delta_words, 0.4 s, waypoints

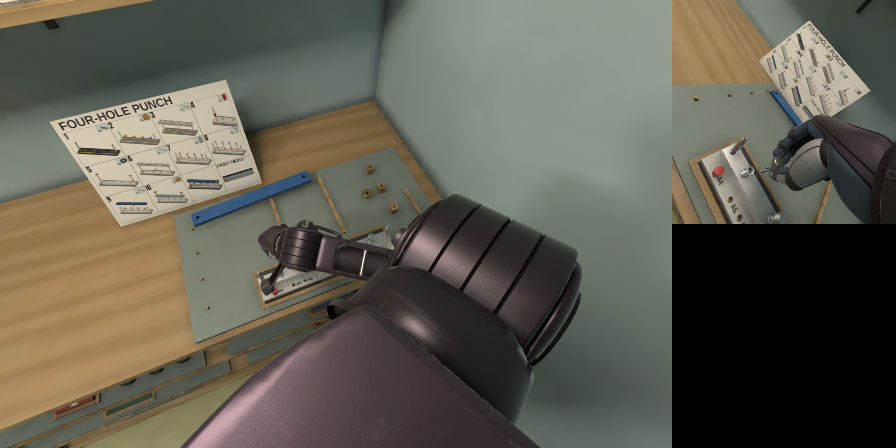R -129 609 264, 0 100 0, -69 0 72, 9, tips 13 28 104, 20 50 106, 6 49 105, -9 36 47, -18 35 43. Base. Head -48 60. Camera 762, 0 87 50, 100 0 0

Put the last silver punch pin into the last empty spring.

R left 5 down 13 near 8 ccw 1 close 9t500506499i500497499m499497499r500500501l500499501 B500500500 E501500
